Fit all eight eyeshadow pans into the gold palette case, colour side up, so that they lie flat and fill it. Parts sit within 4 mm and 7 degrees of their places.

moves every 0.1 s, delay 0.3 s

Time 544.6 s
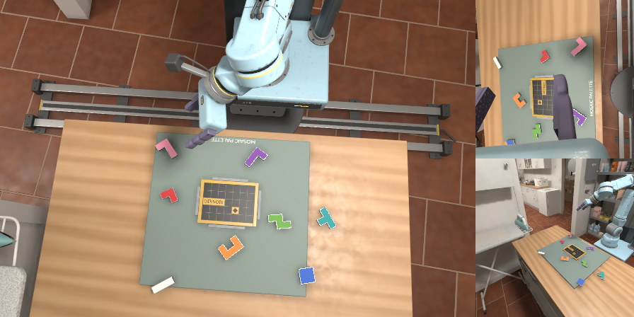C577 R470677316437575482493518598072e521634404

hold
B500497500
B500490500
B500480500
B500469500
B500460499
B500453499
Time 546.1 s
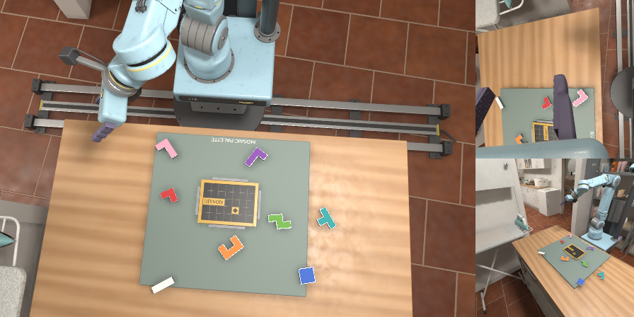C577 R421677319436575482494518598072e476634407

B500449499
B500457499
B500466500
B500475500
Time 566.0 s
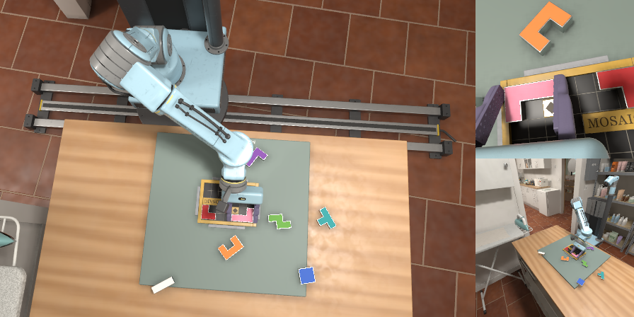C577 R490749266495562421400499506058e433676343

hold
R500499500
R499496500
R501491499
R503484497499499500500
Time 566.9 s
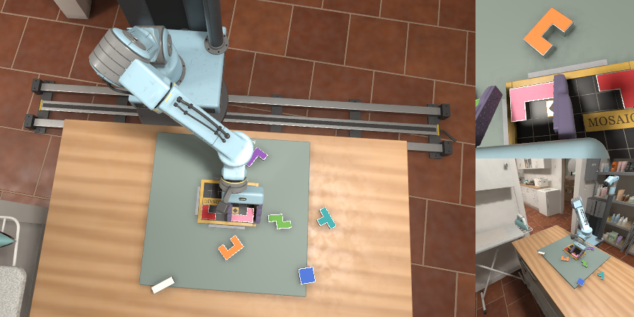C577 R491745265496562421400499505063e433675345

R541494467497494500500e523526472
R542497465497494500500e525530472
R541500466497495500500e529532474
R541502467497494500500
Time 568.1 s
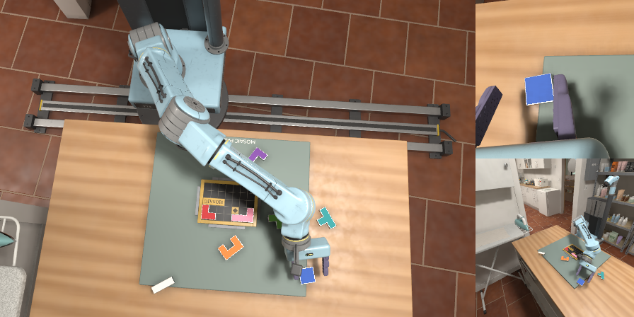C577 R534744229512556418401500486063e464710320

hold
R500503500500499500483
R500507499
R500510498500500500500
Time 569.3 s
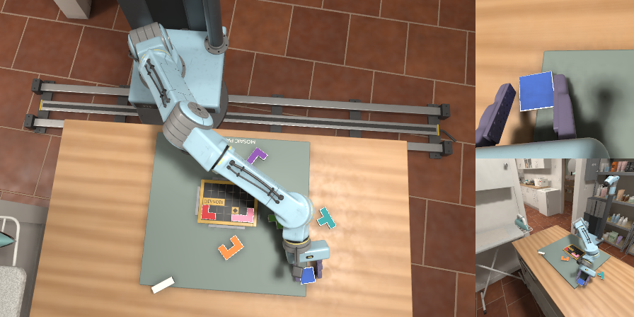C577 R535751228512555418401500485046e464712319

hold
R501500501
hold
R501500500
hold
hold
R500500500500500500481
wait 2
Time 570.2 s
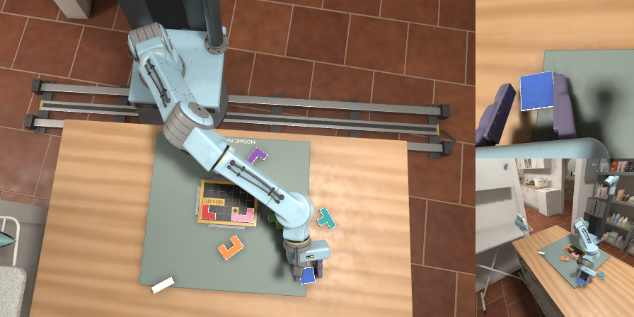C577 R535751228512555418401500485046e464712319

hold
R501498500
R501493500
R499487502
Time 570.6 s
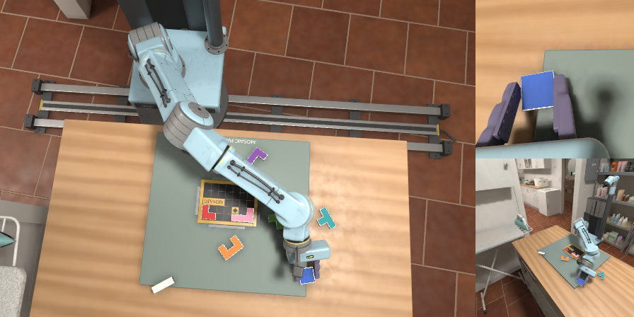C577 R535751228512555418401500485038e464712319

R491482508500501500500e489486504
R482481515500502500500
R473485523500503500500
R466488530500503500500
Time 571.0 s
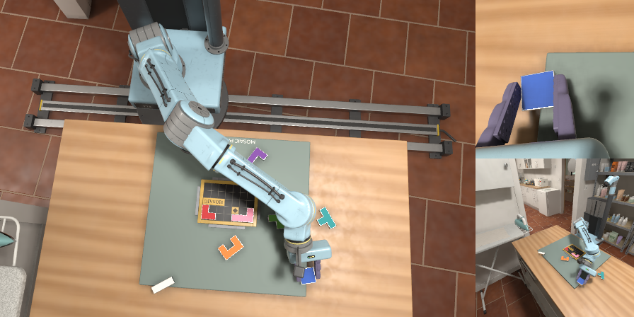C577 R535748229512555418401500485038e465711320

R462491533500504500500
R461494534501504500500e467464523
R461496535501504500500e469468524
R461498533501504500500e473471526
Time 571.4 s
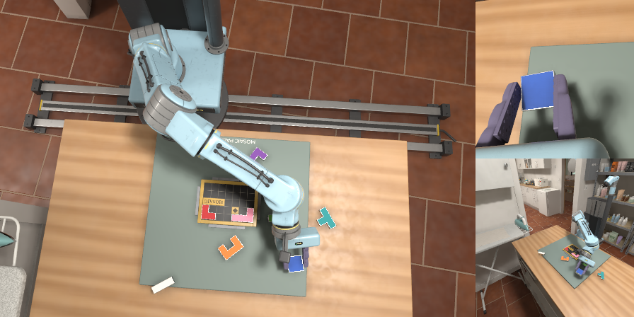C577 R525741238510555417401500488038e454697325

R461499534500504500500e475472529
R461500534500504500500
R462501534501504500500
R462501534501504500500
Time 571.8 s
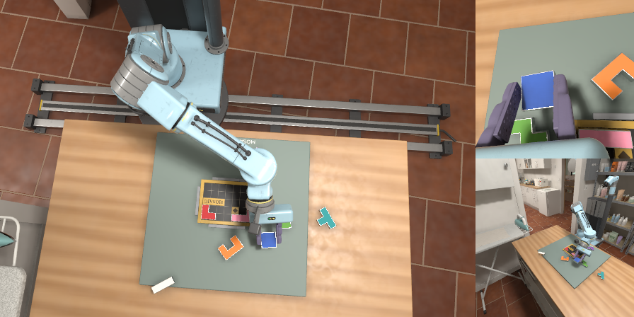C577 R508739253505555417400500494038e440682336

R461503533500504500500
R462504533500504500500
R466506530501504500500
R469508527501503500500e492489528
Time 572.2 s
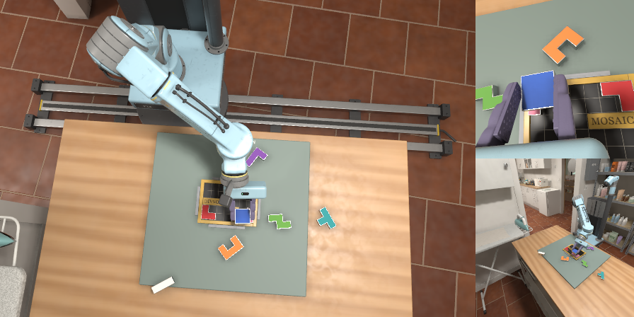C577 R491739268501555416400500499038e432671351

R477510520500502500500
R485510513500502500500
R494507505
R498503501
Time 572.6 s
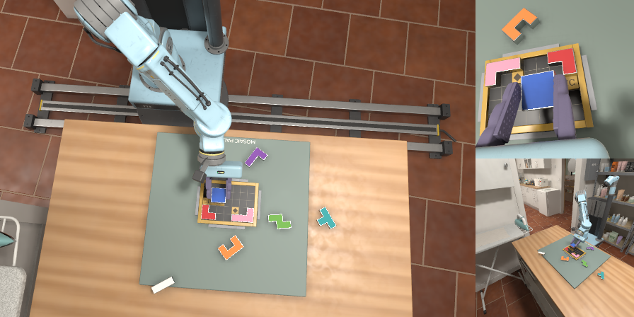C577 R475742281496555417400500504038e427664366

hold
hold
R500503500501500499500
R501507500
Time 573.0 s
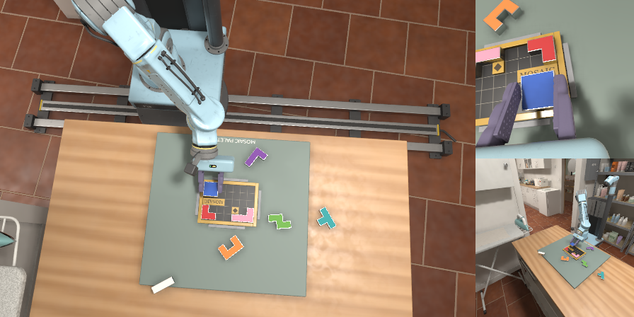C577 R471745285495555417400500506038e427664368

R501509500
R500508500
R499506500
R500505500
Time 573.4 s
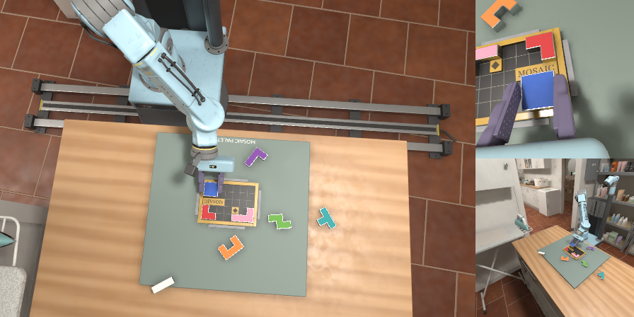C577 R472747285495556417400501506038e427664366

R499504500
R498503500
R499502500
hold
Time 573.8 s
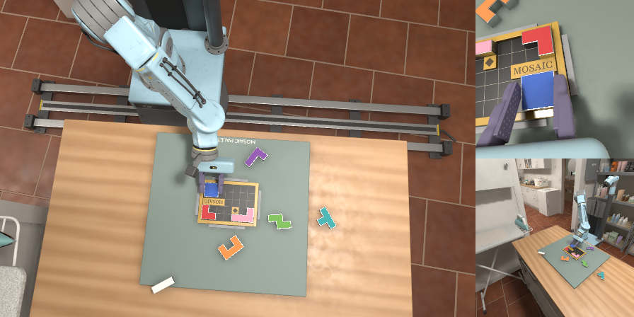C577 R471749285495556417400501506038e427665364

hold
R500501500500500500533
R499501500
hold
hold
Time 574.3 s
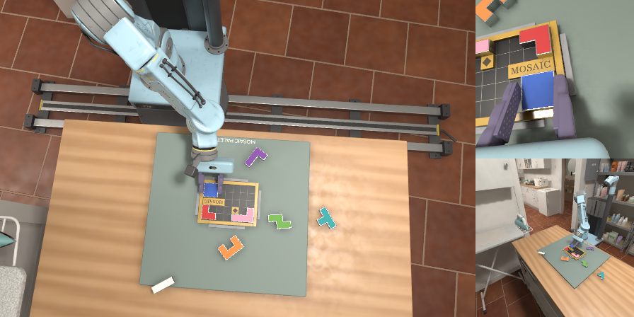C577 R471750285495556417400501506038e427665363

hold
hold
R500499500
R500496500
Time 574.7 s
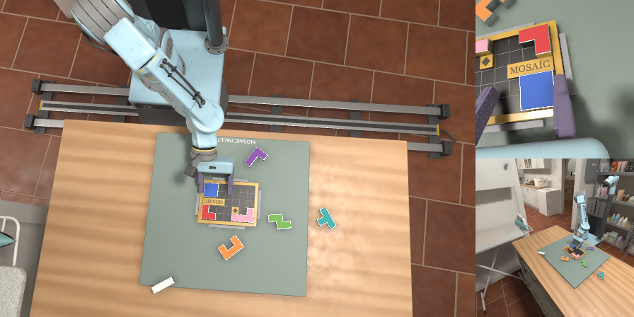C577 R471750285495556417400501506071e427665363

R499491499
R498485497500499500500
R494482488500497500500
R489483476500494500500
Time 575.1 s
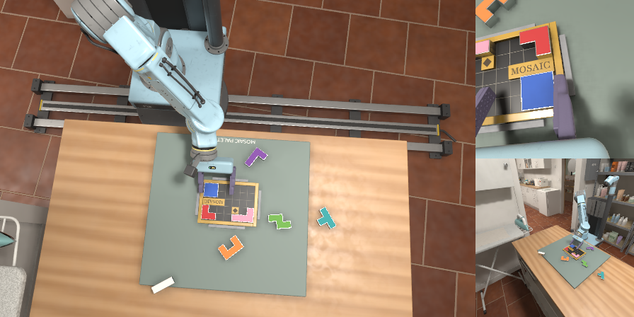C577 R471749285495556417400501506071e427665364

R483487465500492500500
R480491459500491500500
R480494457500490500500e478509480
R480496457500489500500e477511477
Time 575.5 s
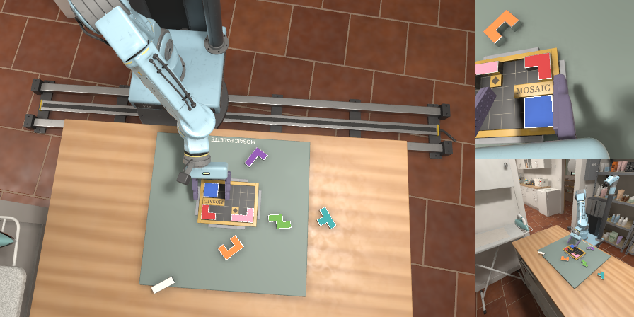C577 R467742277501556417400501500071e425663368

R480497458500490500500e479512476
R480498458500490501500
R483499464500491501500
R489500477500494500500
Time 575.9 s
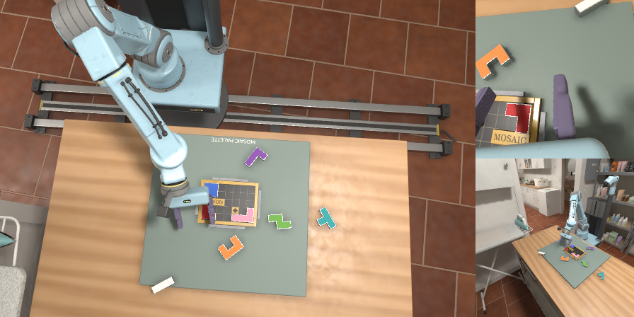C577 R459739259513556418401501485071e416667361

R493500485500496500500
R494500487500497500500
R494500487500497500500
R494501487500497500500e510502494
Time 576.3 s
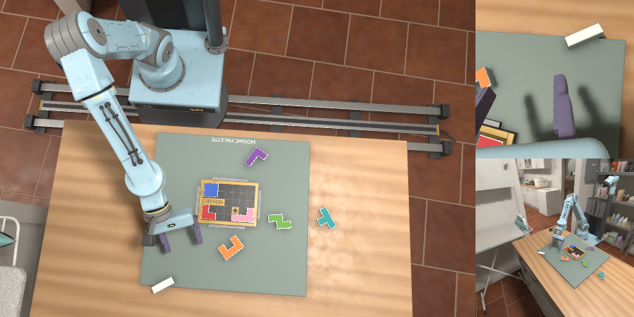C577 R452739245522557421404500473071e412672351

R495500487499497500500e519501495
R491501478499495500500e521505488
R485502466500492500500e514514476
R481507462501491500500e502521469
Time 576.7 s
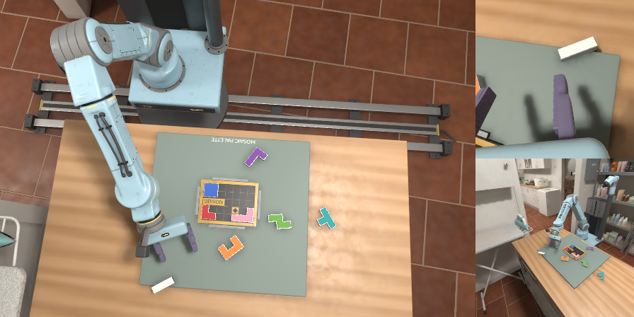C577 R450739240526556421405500469071e414673349

R482509464501492501500e495524469
R486509473500494501500e492521475
R491511481499496500500e492516481
R496507491
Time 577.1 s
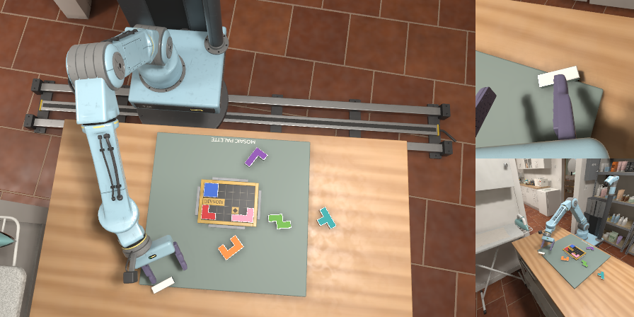C577 R443742224535557426410500457071e419681337

R499503496500499500500
hold
hold
R501505501500500500496
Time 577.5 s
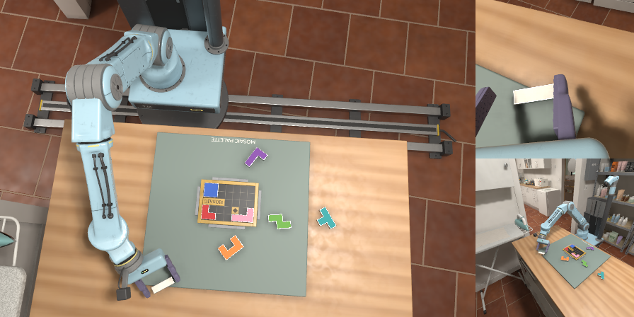C577 R440745219538556427411500454071e417685332

R501510500
R500512500
R499510500
R500508500
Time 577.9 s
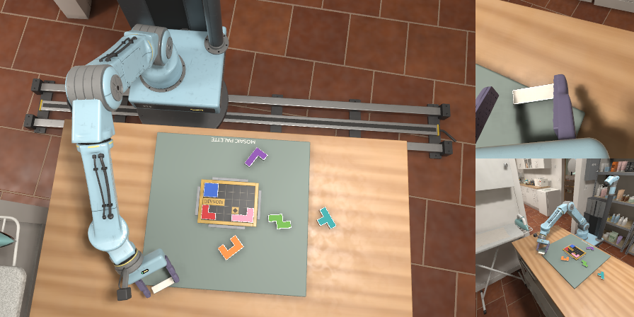C577 R440747219538557427412500453067e417686331

R500506500
R500503500
R500501500
hold
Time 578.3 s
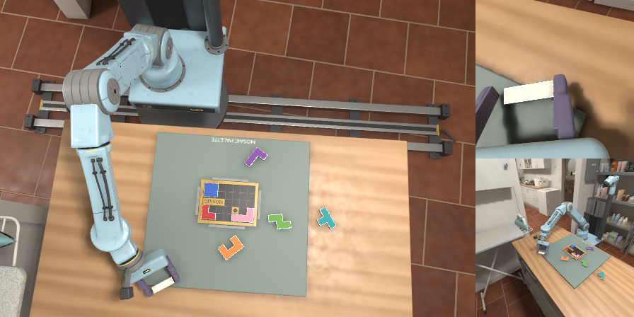C577 R440750219538557427412500453067e415687330

hold
R500500500500500500480
R501500500
hold
hold
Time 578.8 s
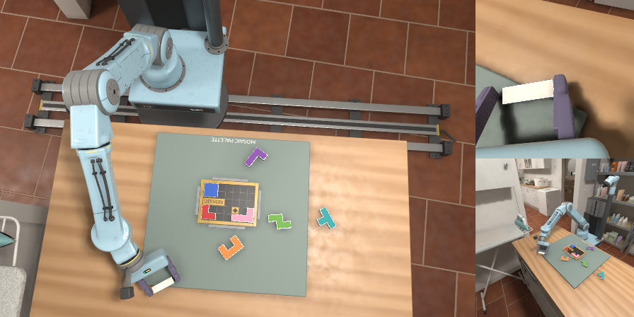C577 R440751219538557427411500453067e415687330

hold
hold
R500496500
R500490500
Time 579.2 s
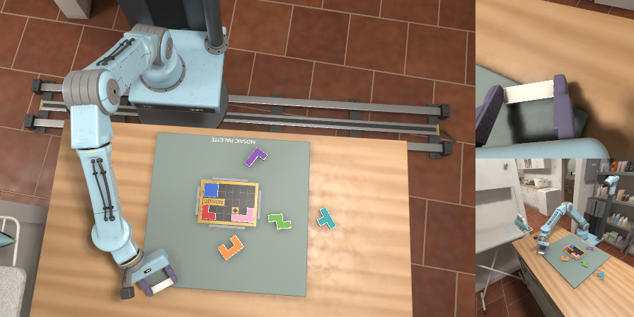C577 R441751219538557427411500453058e415687330

R503484505500501500500
R509482513500503500500
R516482524500505500500
R522486533500508500500
R524490535500508500500
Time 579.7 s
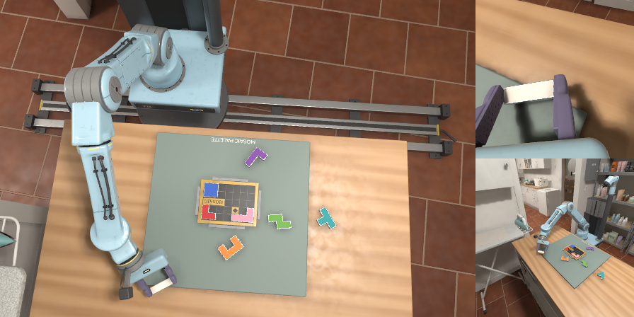C577 R441747220538557427411500454058e417685332

R521494531500507500500
R517498526501506500500
R519498528501507500500
R524497534500508500500
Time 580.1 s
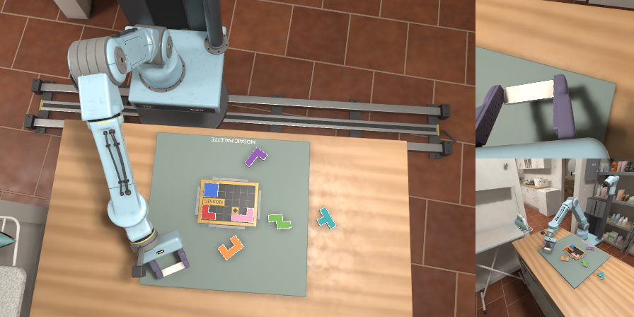C577 R451740234529556423407500464058e422674346

R526498538499509499500
R528498540500509499500
R529500541500509500500
R528501541500510500500
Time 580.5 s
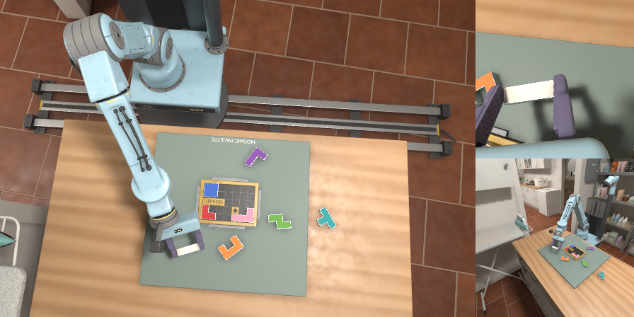C577 R460739248520557420403500475058e421669354

R528502540501510500500
R529503541501509500500
R527506539500509500500
R524507535500509500500
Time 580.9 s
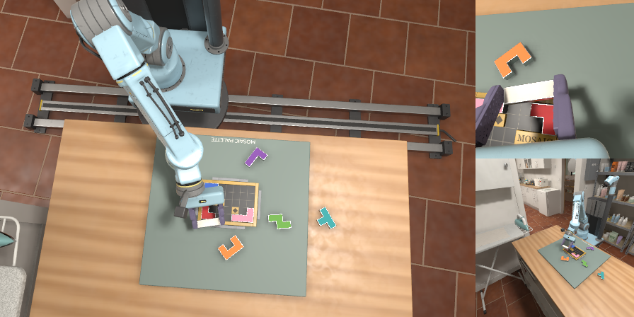C577 R470739263511556418401500487058e427666362

R521509530500507500500
R515510522500505500500e508503495
R509510513501503500500
hold
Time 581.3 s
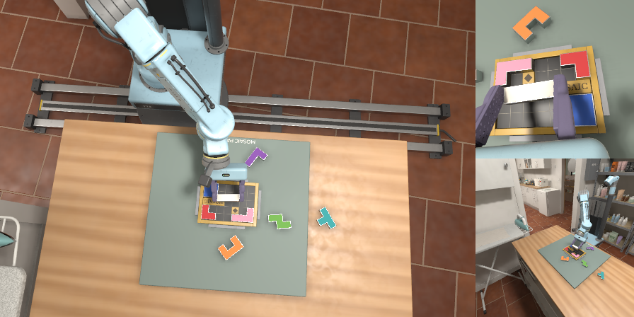C577 R483741282498556417400500502058e436664367

R501501501500500500500
hold
hold
R499504499
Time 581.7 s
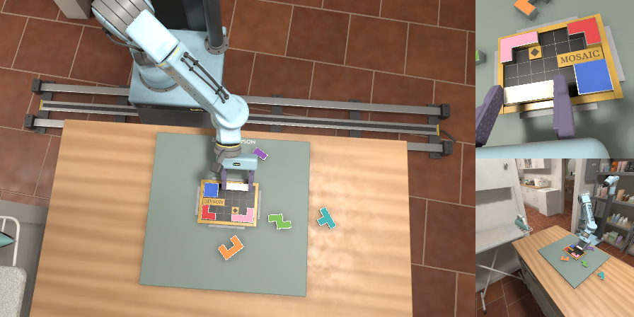C577 R486745286495557418400500506058e437665365

R499507498501500500500
R500509498
R500508499
R500506500
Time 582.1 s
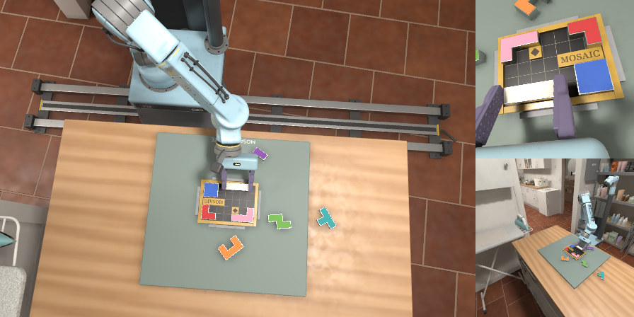C577 R486746286495557418400500506058e437666364

R500504500
R500504501
R500504502
hold
